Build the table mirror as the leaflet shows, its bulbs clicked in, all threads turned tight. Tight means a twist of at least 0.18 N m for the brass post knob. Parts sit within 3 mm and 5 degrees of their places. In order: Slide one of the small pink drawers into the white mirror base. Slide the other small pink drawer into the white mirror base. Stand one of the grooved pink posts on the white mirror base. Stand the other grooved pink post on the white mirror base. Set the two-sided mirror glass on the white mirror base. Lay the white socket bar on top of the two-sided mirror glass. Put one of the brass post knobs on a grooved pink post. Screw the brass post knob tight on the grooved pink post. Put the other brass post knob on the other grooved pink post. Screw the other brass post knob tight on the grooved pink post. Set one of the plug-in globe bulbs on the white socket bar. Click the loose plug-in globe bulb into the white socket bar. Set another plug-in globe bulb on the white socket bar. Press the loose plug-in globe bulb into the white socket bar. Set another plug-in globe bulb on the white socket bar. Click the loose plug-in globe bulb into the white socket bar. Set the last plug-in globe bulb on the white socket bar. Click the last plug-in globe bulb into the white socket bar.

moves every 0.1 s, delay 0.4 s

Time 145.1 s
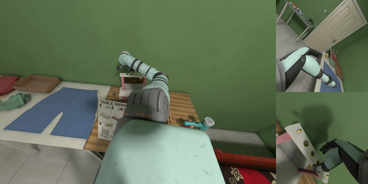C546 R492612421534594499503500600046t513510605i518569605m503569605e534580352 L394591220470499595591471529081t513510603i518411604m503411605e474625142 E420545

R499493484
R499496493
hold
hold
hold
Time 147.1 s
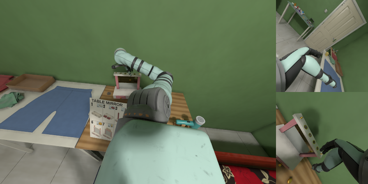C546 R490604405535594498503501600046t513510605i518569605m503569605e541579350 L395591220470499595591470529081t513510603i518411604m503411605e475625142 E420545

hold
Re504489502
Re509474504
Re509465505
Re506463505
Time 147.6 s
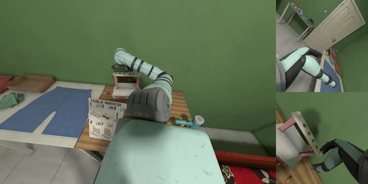C546 R490604405535594498503501600046t513510605i518569605m503569605e540578350 L394591220470499595591471529081t513510603i518411604m503411605e474625142 E420545

Re505468503
hold
hold
hold
hold
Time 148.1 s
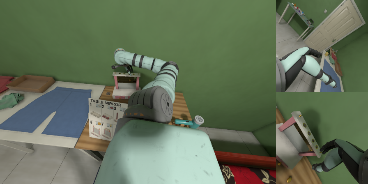C546 R489604405535594498503501600046t513510605i518569605m503569605e542565353 L394591220470499595591471529081t513510603i518411604m503411605e473625142 E420545

R500507495499496501500t500504500i500496500m500496500
R499517490499492503500t500505500i500497500m500498500
R498525485498488505500t500502500i500498500m500498500
R497531482497485506500t500503500i500498500m500499500
R496535481497484506500t500508499i500494499m500496499
R496536482498483506500t500502500i500498500m500499500
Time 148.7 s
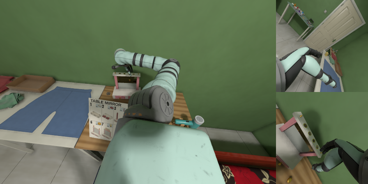C546 R489606403533594499499501600043t513511605i518567605m503567605e545564351 L394591220470499595591471529081t513510603i518411604m503411605e474625142 E420545

R496535482498483506500t500499500i500501500
R496535481497483506500
R496535481497484506500
R495535482497484506500
R495535482497483506500t500499500
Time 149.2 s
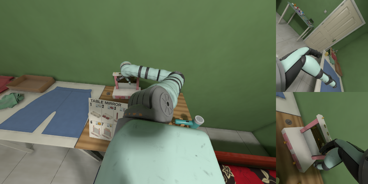C546 R487625395523597503470504595033t513517604i518563605m503564605e553578341 L394591220470499595591471529081t513510603i518411604m503411605e473625142 E420545

R495535482497483506500
R495535482497484506500
R495535483497484506500
R495531484497485506500
R496525487498488505500
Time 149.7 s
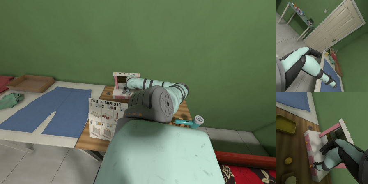C546 R484646385511599503441504580037t513515604i518565605m503565605e558586332 L394591220470499595591471529081t513510603i518411604m503411605e473625142 E420545

R497517491498492503500
R499509494499495502500
R499503497
hold
R500498499
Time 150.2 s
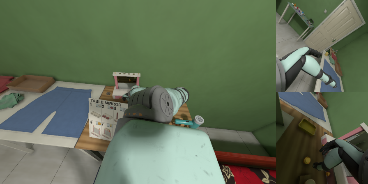C546 R481664377501600501421500562038t513514604i518565605m503565605e557589331 L394591220470499595591471529081t513510603i518411604m503411605e473625142 E420545

hold
R500500499
R499509499500499500500
R499517499
R499519499
R499518499500500499500
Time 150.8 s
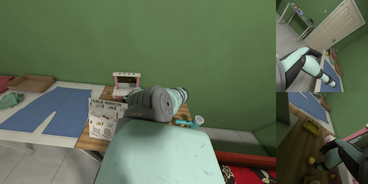C546 R480666376500600500420500559038t513514604i518565605m503565605e557589331 L394591220470499595591471529081t513510603i518411604m503411605e474625142 E420545

R500515499
R500511499
R500505499500500500500
hold
hold
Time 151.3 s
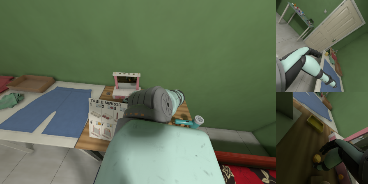C546 R480676376500600500419500559038t513514604i518565605m503565605e553594331 L394591220470499595591471529081t513510603i518411604m503411605e474625142 E420545

Rt500503500i500498500m500497500
Rt500505500i500496500m500495500
Ri500496500m500495500
Rt500504500i500496500m500495500
Rt500504500i500496500m500495500
Rt500504500i500496500m500495500
Rt500504500i500496500m500495500
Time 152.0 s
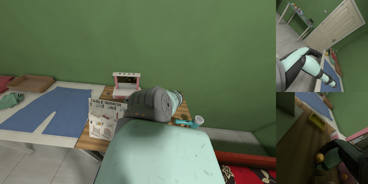C546 R480678376500600500419500559032t513517604i518562605m503561605e552595331 L394591220470499595591471529081t513510603i518411604m503411605e474625142 E420545

Rt500499500i500496500m500499500
Ri500496501
Rt500502499i500501500m500498499
Rt500510498i500498499m500496499
Rt501516496i500494497m500494498
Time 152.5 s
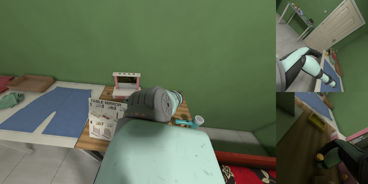C546 R480678376500600500419500559022t513521605i518556605m503556606e552595331 L394591220470499595591471529081t513510603i518411604m503411605e474625142 E420545

Rt501518495i499491497m500493498
hold
Rt501515496
Rm501493497
hold
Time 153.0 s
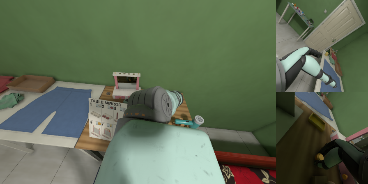C546 R480678376500600500419500559020t513523604i518555605m503555606e552595331 L394591220470499595591471529081t513510603i518411604m503411605e474625142 E420545

R500497499
R500487500
R499476501
R498468503500502500500
R495461508500505500500
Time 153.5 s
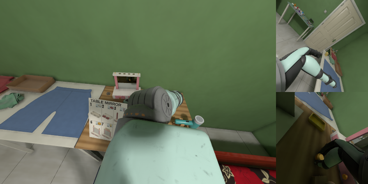C546 R480678376500600500419500559019t513523604i517555605m503555605e553595331 L394591220470499595591471529081t513510603i518411604m503411605e474625142 E420545

R491455515500509500500
R488452520500512500500
R486452522500512500500
R486452524500513500500
R486452524500514500500
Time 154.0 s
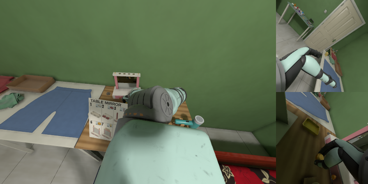C546 R479662379500600500422500563019t513523604i517555605m504555605e556588333 L394591220470499595591471529081t513510603i518411604m503411605e473625142 E420545

R485453525501514500500
R484455528501515499500
R482457530500517499500
R481461531501518499500
R480466533501519499500
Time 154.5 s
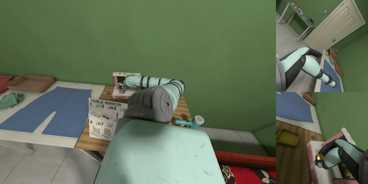C546 R472636392500600499441501581019t513523604i517555605m504555605e550579343 L394591220470499595591471529081t513510603i518411604m503411605e474625142 E420545

R480471533501519498500
R480476533501518498500
R481479532501518498500t500515496
R482482531501517498500
R487494523501513499500
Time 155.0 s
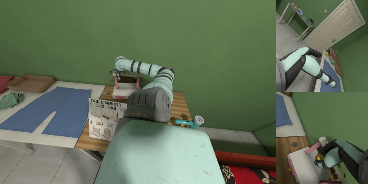C546 R462616410502600499471502596019t513523604i517555605m504555605e533568356 L394591220470499595591471529081t513510603i518411604m503411605e474625142 E420545

R493508513501508499500
R497513505
R500511501
R501506498501500501500
hold
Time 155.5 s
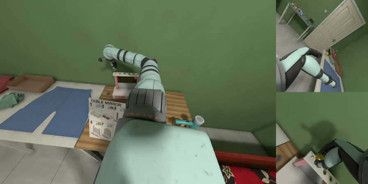C546 R454609426505600498500502600019t513523604i517555605m504555605e513565361 L394591220470499595591471529081t513510603i518411604m503411605e474625142 E420545

hold
R500498499
hold
hold
R501500499500500499500
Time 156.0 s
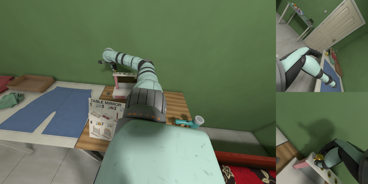C546 R453614427504600499502501600019t513523604i517555605m504555605e512567361 L394591220470499595591471529081t513510603i518411604m503411605e474625142 E420545

R501502499
R501502499
R501502499
R501503499
R501503499
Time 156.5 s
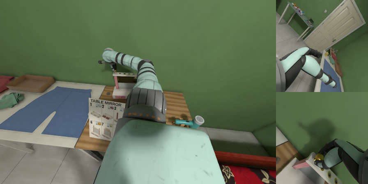C546 R453615427505600499502501600019t513523604i517555605m504555605e512568361 L394591220470499595591471529081t513510603i518411604m503411605e474625142 E420545

R501503499
R500503498
hold
R501498499
hold
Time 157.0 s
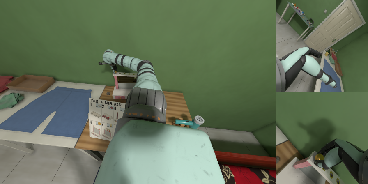C546 R453617427506600499502501600019t513523604i517555605m504555605e512569361 L394591220470499595591471529081t513510603i518411604m503411605e474625142 E420545

hold
hold
hold
hold
R501498499500502500500t499515495i500492498m500493497
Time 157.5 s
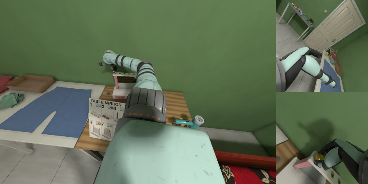C546 R453618427505600499502501600019t513523604i517555605m504555605e511569361 L394591220470499595591471529081t513510603i518411604m503411605e474625142 E420545

R501498499500508499500
R500498499500516499500
R501499500500528500500
R501498500500539500500
R501498500501543500500t503516496i500493498
R501499500501542500500
R501498499500535499500
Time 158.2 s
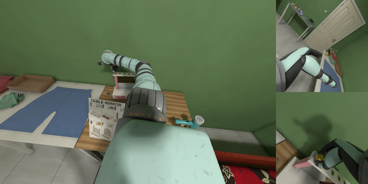C546 R453618427506600498521501598019t511522604i518554605m503555605e505571361 L394591220470499595591471529081t513510603i518411604m503411605e474625142 E420545

R501498498500525499500
R501498498501513499500
hold
hold
R502498498500500500500t504516496m500492497
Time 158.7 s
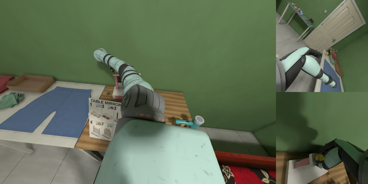C546 R453618428503600494580501560019t511522604i518554605m503555605e479571357 L394591220470499595591471529081t513510603i518411604m503411605e474625142 E420545

hold
hold
hold
hold
hold
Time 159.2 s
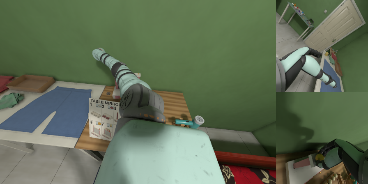C546 R453618428503600495584500554019t512522604i518554605m503555605e477570357 L394591220470499595591471529081t513510603i518411604m503411605e474625142 E420545

R502498499
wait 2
Rt502512497i499494498m501494498
R501499498500499500500t501504499i500498499m500498499
R501499498500495500500t500499500i500501500m500501500
R501498499500489501500t500499500i500501500
R501498499500471501500t500499500i500502500m500502500
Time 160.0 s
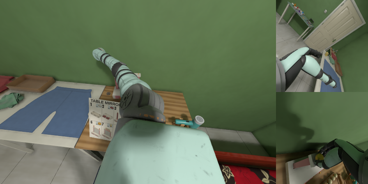C546 R454618428503600495584500554019t513523604i518554605m503555605e478570357 L394591220470499595591471529081t513510603i518411604m503411605e474625142 E420545

R501498498500452500500t500498500i500502500m500503500
R501498496500444500500t500497500i500502500m500503500
R501497496499442501500
R500497496499441501500i500501500
R499497496500441501500i500502500m500501500
